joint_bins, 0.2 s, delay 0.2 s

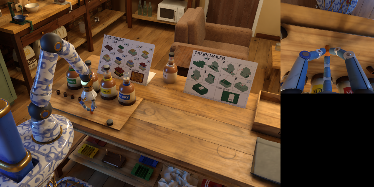R joints 23 16 12 135 -7 28 -73, 386 -65 56, 1 0 -100, 37 93 0, 13, tips 0 -13 146, 12 7 146, -14 8 146. Torso joints 525. Base. Camera -624 -884 1118, 72 34 -60, 43 -90 0

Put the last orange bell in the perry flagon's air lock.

129 124 129 127 130 132 126 0 128 128 128 128 128 129 128 128 128 128 128 128 128
